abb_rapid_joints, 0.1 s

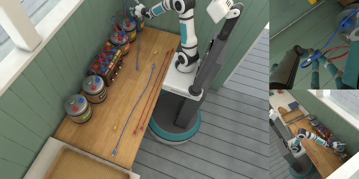R joints 35 18 118 -14 -25 -83, 635 -375 335, 81 -45 -38, 47 88 -5, 14, tips 0 -11 145, 117 -38 125, 7 16 145, -7 16 143, -101 -32 140. Torso joints 667. Base. Camera 65 958 1395, 20 -47 -86, -92 -38 0
MoveAbsJ [35.2,18.0,118.4,-13.8,-24.6,-83.0], vmax, fine, tool0;
g_MoveTo 14.1;
Set_thumb [0.0,-10.7,144.7];
Set_index [117.0,-37.9,124.9];
Set_middle [7.4,15.6,144.7];
Set_ring [-6.7,15.9,143.5];
Set_little [-100.6,-32.4,139.6];
Set_torso [666.8];
Set_base [0.0,0.0,0.0];

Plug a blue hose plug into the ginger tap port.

MoveAbsJ [35.6,24.2,116.0,-14.5,-28.8,-82.5], vmax, fine, tool0;
g_MoveTo 12.9;
Set_thumb [0.0,21.9,117.0];
Set_index [117.8,-38.3,124.2];
Set_middle [-4.6,-11.3,125.4];
Set_ring [2.6,-8.9,126.3];
Set_little [-100.6,-32.3,139.8];
Set_base [0.0,-0.2,0.0];
